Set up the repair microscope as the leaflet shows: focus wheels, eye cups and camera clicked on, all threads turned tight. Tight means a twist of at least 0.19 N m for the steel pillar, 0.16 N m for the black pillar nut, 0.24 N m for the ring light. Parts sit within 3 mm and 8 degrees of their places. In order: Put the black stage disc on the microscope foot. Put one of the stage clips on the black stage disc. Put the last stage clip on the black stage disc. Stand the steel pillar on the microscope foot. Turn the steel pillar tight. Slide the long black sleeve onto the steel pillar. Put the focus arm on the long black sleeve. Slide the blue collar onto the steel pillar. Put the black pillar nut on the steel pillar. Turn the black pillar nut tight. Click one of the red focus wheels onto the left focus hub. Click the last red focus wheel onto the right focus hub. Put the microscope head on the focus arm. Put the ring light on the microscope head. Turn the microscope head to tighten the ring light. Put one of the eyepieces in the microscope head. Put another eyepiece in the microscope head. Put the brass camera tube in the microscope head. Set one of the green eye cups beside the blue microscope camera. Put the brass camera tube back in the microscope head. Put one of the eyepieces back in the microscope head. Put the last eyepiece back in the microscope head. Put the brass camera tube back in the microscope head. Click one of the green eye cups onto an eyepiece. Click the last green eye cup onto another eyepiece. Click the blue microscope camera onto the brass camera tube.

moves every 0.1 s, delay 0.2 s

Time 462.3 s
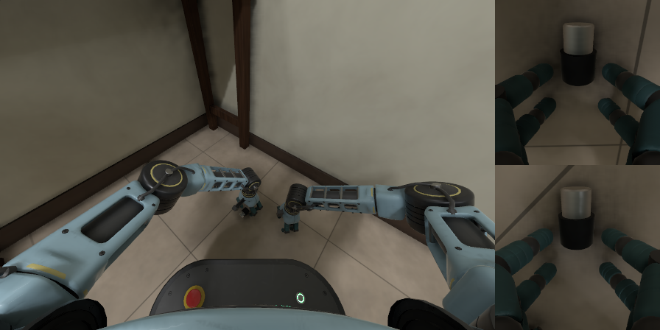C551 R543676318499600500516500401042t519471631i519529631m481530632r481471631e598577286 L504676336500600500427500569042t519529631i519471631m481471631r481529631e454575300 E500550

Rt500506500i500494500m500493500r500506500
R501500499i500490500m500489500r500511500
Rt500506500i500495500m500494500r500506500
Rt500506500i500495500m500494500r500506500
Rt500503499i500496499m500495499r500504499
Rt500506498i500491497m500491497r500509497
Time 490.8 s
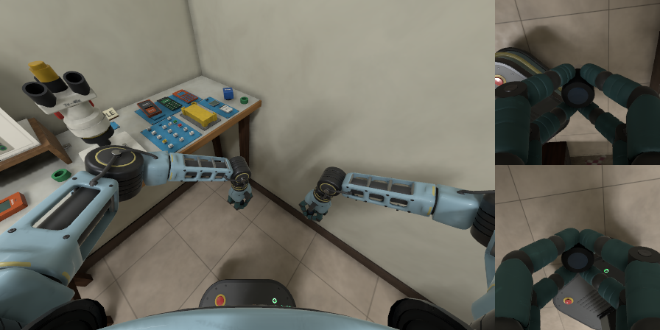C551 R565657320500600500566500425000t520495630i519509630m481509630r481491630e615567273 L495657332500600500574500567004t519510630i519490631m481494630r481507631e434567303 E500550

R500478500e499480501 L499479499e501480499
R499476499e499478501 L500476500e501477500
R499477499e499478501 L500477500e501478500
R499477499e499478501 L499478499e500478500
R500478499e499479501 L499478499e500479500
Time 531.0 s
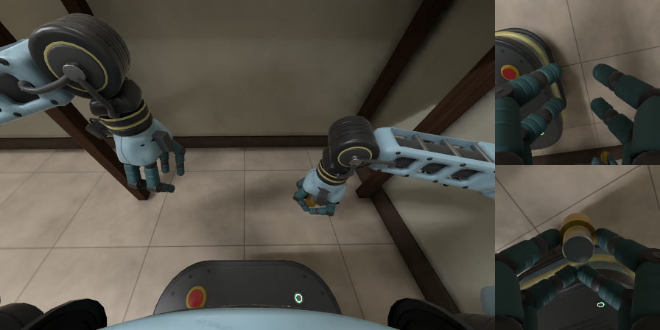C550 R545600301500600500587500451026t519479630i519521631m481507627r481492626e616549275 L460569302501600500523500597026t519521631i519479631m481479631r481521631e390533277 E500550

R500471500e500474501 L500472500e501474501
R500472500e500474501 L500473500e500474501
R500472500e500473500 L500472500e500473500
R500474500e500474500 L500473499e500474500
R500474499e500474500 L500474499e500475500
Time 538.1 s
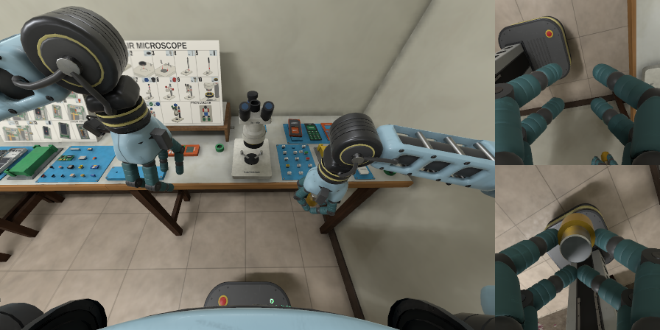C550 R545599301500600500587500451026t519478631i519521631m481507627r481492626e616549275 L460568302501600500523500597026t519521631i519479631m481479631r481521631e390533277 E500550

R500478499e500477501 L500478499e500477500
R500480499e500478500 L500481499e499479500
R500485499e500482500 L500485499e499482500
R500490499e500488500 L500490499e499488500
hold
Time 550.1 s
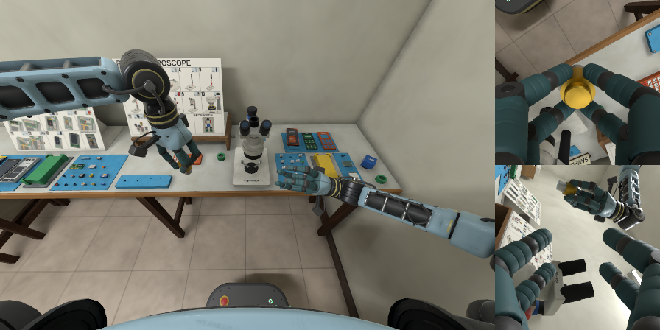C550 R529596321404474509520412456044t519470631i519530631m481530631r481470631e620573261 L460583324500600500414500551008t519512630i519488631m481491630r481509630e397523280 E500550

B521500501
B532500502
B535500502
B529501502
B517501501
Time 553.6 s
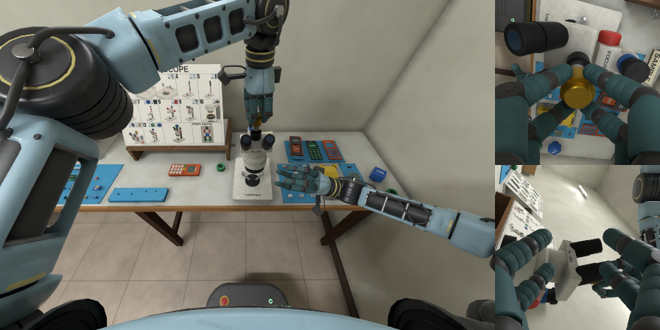C551 R529596321404474509520412456044t519470631i519530631m481530631r481470631e620573261 L509565349500600503481497598008t519512630i519488631m481491630r481509630e451522298 E500550

hold
L499501499
L499502499
L499505499501500501500
L500507499
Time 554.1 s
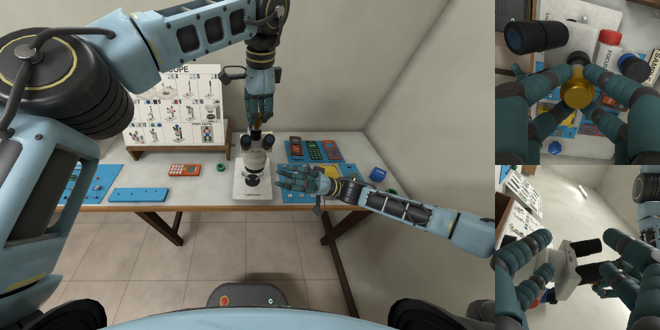C551 R529596321404474509520412456044t519470631i519530631m481530631r481470631e620573261 L509565349500600503481497598008t519512630i519488631m481491630r481509630e451522298 E500550

L500508499
L499508499
L498506499
L498504499i501514493m501507497r501491496
hold
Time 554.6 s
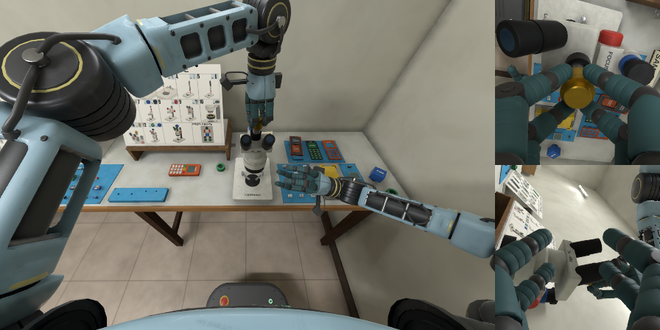C551 R529596321404474509520412456044t519470631i519530631m481530631r481470631e620573261 L510568349499600504481496598008t519512630i519488631m481491630r481509630e451523299 E500550

L499504500
Li501513494m501506498r501492496
hold
hold
L499501499
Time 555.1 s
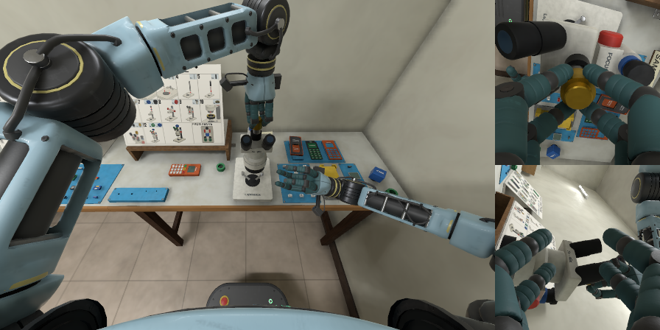C550 R529596321404474509520412456044t519470631i519530631m481530631r481470631e620573261 L510568349499600504481496598008t519512630i519488630m481492630r481509630e451523299 E500550

L499499499
L499496499
L499493498
L499491498i501514494m501506497r501492497
L499491498i501514494m501507497r501492497
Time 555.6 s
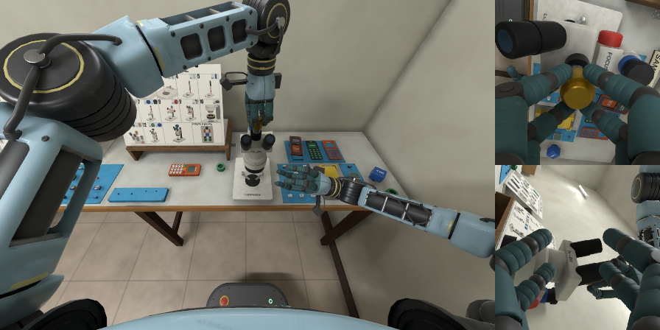C551 R529596321404474509520412456044t519470631i519530631m481530631r481470631e620573261 L510567349499600504481496598008t519512630i519488630m481491630r481509630e451523299 E500550

Li501514494m501506497r501492497
Li501514494m501506498r501492497
Li501514494m501506498r501492497
Li501514494m501506498r501492497
Li501514494m501507497r501492497
Li501514494m501507497r501492496
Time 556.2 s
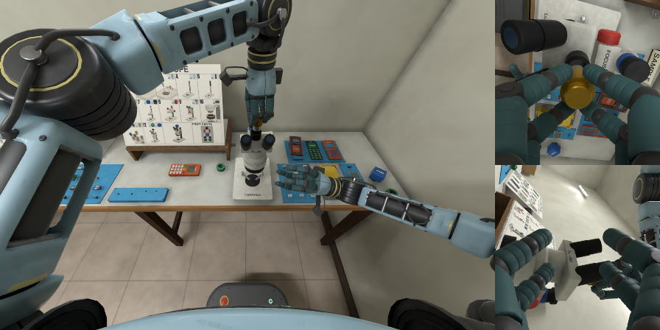C551 R529596321404474509520412456044t519470631i519530631m481530631r481470631e620573261 L510565349499600504481496598008t519512630i519488630m481491630r481509630e452522298 E500550

Li501514494m501507497r501492496
L498499498i501514494m501507497r501492496
Li501514494m501507497r501492497
Li501514494m501507497r501492497
Li501514494m501507497r501492497
Li501514494m501507497r501492496
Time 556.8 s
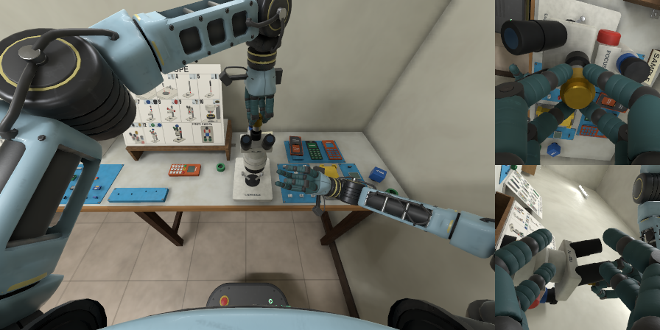C551 R529596321404474509520412456044t519470631i519530631m481530631r481470631e620573261 L509565349499600504481496598008t519512630i519488630m481491630r481509630e452522298 E500550

Li501514494m501507497r501492496
Li501514494m501507497r501492496
L498500498500500501500i501514494m501507497r501492497
L498501498i501514494m501507497r501492497
L499503499501500502500i501514494m501507497r501492497
L499506499501500502500i501514494m501507497r501492497
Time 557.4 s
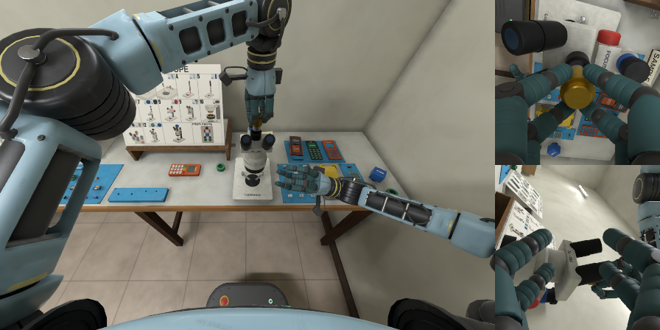C551 R529596321404474509520412456044t519470631i519530631m481530631r481470631e620573261 L509565349498600504481496598008t519512630i519488630m481491630r481509630e452522298 E500550

L499507499501500502500i501514494m501507497r501492496
L499506499i501514494m501507497r501492496
L499504499i501514494m501507497r501492496
L499502498i501514494m501507497r501492497
L499501498i501514494m501507497r501492497
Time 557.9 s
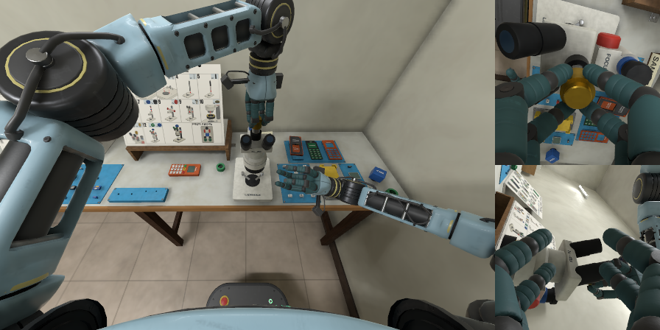C551 R529596321404474509520412456044t519470631i519530631m481530631r481470631e620573261 L509567349496600505481495598008t519512630i519488630m481491630r481509630e453523298 E500550

Li501514494m501507497r501492497
L499500499i501514494m501507497r501492497
L498500499i501514494m501507497r501492497
Li501514494m501507497r501492496
L497499499i501514494m501507497r501492496
L498499498i501514494m501507497r501492496
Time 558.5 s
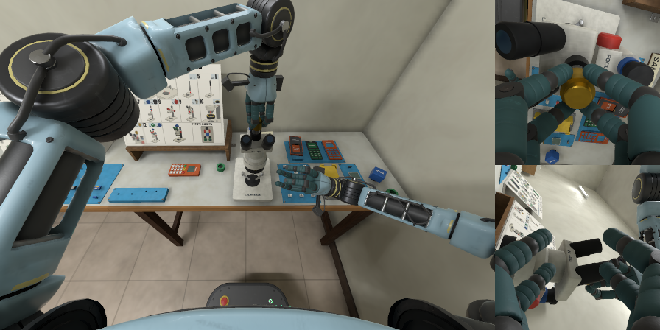C551 R529596321404474509520412456044t519470631i519530631m481530631r481470631e620573261 L510568349496600505481495598008t519512630i519488630m481491630r481509630e453523298 E500550

Li501514494m501507497r501492497
L499500497i501514494m501507497r501492497
L499500498i501514494m501507497r501492497
L499501499i501514494m501507497r501492497
L499502499i501514494m501507497r501492497
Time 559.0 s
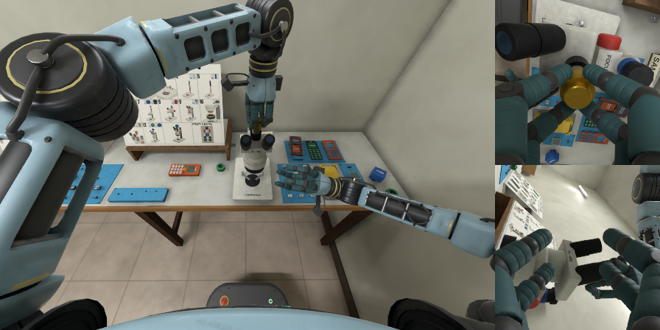C551 R529596321404474509520412456044t519470631i519530631m481530631r481470631e620573261 L509568349496600505481495598008t519512630i519488630m481491630r481509630e452523298 E500550

Li501514494m501507497r501492496
Li501514494m501507497r501492496
Li501513494m501507497r501492496
Li501514494m501507497r501492497
Li501514494m501507497r501492497
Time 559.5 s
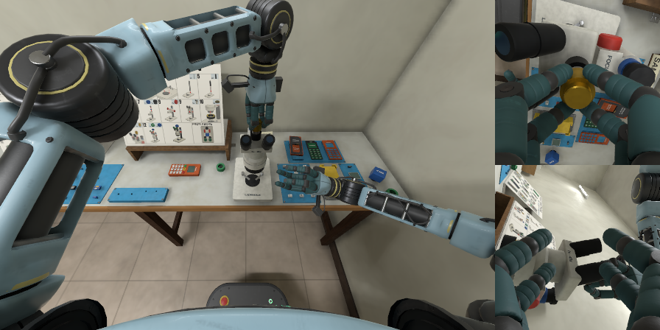C551 R529596321404474509520412456044t519470631i519530631m481530631r481470631e620573261 L509569349496600505481495598008t519512630i519488630m481491630r481509630e452523299 E500550

Li501514494m501507497r501492497
L499500499i501513494m501507497r501492497
L499502499i501513494m501507497r501492496
L498505499i501513494m501507497r501492496
L498508498i501513494m501507497r501492496
L498508499i501513494m501507497r501493497
L499506499i501513494m501507497r501493497
L499504498i501513494m501507497r501492497
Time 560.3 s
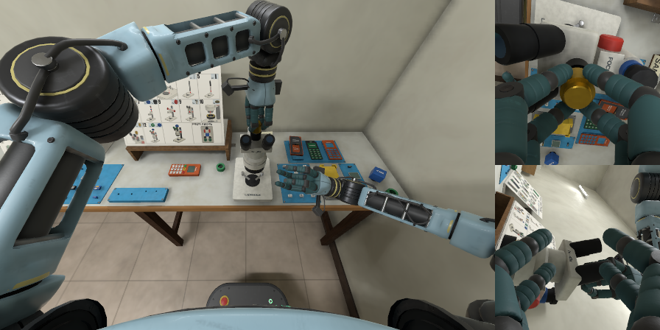C551 R529596321404474509520412456044t519470631i519530631m481530631r481470631e620573261 L509571349496600505481495598008t519512630i519488630m481491630r481509630e452524299 E500550

L499502498i501513494m501507497r501492497
Li501513495m501506498r501492497
Li501513495m501506498r501493497
Li501513495m501506498r501493497
Li501514494m501506497r501493497
L499501499i501514494m501506497r501493497
L498500498i501514494m501506497r501493497
Li501514494m501506498r501493497
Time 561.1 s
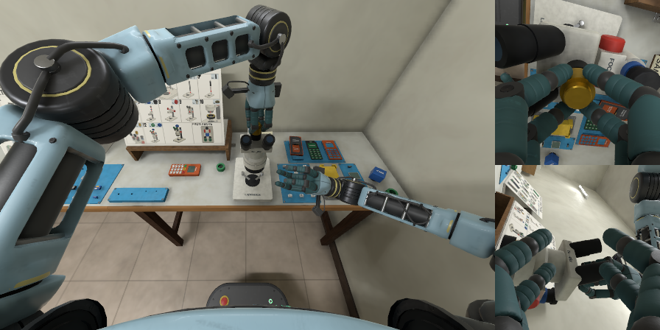C550 R529596321404474509520412456044t519470631i519530631m481530631r481470631e620573261 L509572349496600505481495598008t519512630i519488630m481492630r481509630e451524299 E500550

Li501514494m501506498r501493497
Li501513494m501506498r501493497
Li501514494m501506498r501493497
Li501514494m501506498r501493497
Li501513494m501506498r501493497
Lt500496499i501507498m501503499r501496499
Lt499500500i500499500m500500499r500499500
Lt500502500i500498500m500498500r500502500
Lt500504500i500496500m500496500r500504500
Lt500509500i500491500m500488501r500511500
Lt500510500i500490500m500486501r500513501
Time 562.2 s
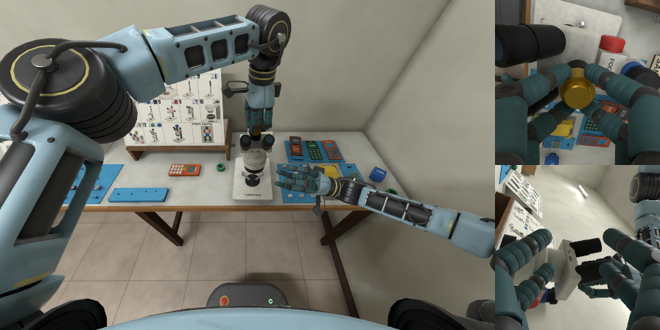C551 R529596321404474509520412456044t519470631i519530631m481530631r481470631e620573261 L509572349496600505481495598011t519513631i519487631m481491630r481510630e451524299 E500550

Lt500506500i500494500
L499499499t500501500i500498500m500496500r500504500
hold
hold
L499496498
